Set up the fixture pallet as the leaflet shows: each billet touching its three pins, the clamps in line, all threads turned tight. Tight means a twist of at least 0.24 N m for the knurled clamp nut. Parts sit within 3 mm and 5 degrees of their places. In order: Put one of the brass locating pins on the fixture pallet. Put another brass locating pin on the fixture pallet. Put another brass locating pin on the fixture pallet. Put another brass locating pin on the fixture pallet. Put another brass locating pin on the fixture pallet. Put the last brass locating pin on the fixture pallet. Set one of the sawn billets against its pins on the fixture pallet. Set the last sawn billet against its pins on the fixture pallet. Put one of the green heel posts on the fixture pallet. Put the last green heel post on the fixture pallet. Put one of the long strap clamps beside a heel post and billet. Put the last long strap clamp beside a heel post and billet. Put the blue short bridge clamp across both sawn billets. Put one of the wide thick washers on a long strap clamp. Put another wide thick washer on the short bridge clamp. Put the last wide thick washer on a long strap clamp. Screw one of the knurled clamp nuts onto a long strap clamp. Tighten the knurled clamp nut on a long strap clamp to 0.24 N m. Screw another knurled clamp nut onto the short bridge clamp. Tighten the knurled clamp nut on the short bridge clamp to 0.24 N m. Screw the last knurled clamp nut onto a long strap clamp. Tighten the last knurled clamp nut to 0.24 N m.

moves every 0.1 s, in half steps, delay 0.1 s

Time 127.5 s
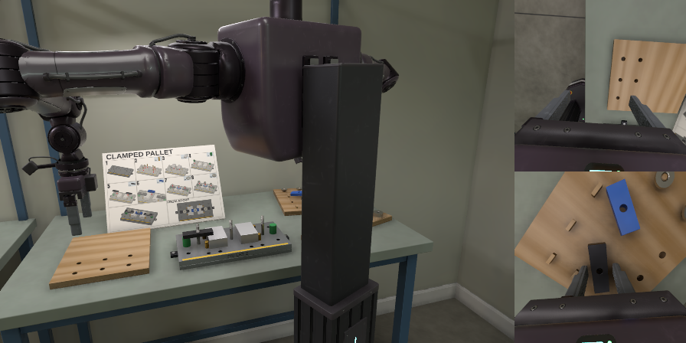C516 R557628580496599513562492578042e607506545 L393589442500600500475500597102e411501374

hold
R502498498500500500460
R500498498500500500460
R500500500500500500460
hold
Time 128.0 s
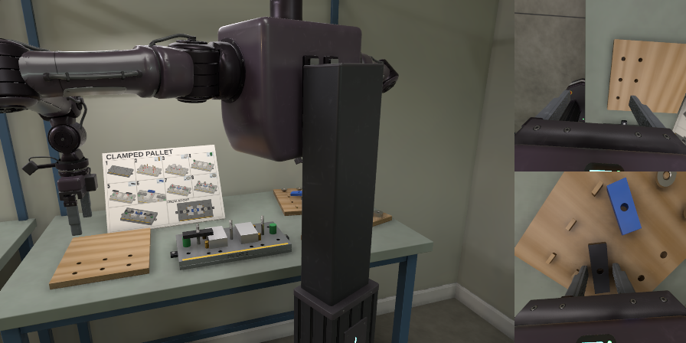C516 R557628580496599513562492578042e607506545 L393589442500600500475500597102e411501374

hold
R502498498500500500468
hold
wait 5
R499474496500494500500
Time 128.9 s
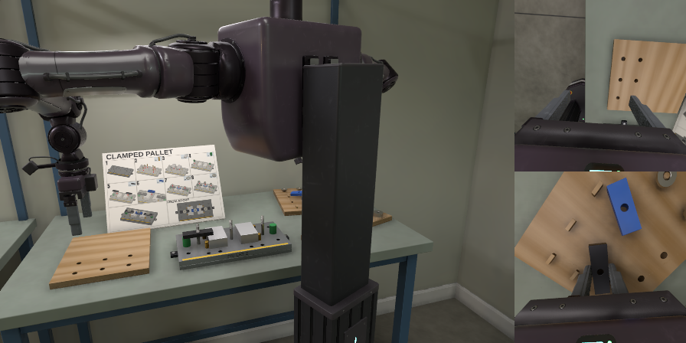C516 R557628580496599513562492578028e607506546 L393589442500600500475500597102e411501374

R495452487500488498500
R478450464500482498500
R460458439499476496500
R448468423497474495500
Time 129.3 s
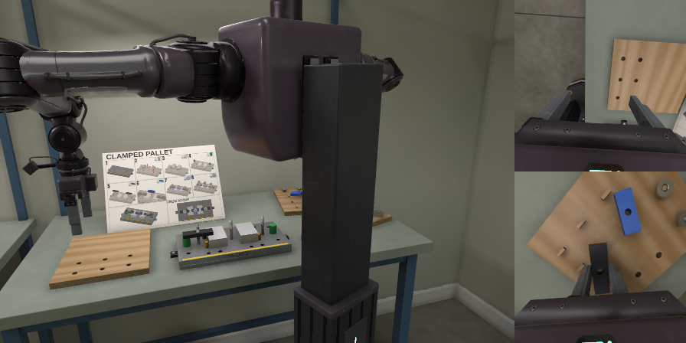C516 R554620575496599512554492584028e611504543 L394589443500600500475500597102e411501374

R441474417497472497500
R439480411497472497500
R439480411495472497500
R439480411495472497500
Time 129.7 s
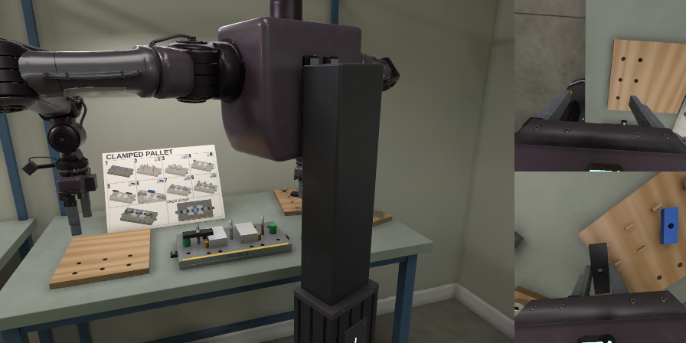C516 R541615556498600509534492594028e604505547 L393589442500600500475500597102e410501374

R441480411497472497500
R441480411497474497500
R439478411495474497500
R439478411496472499500
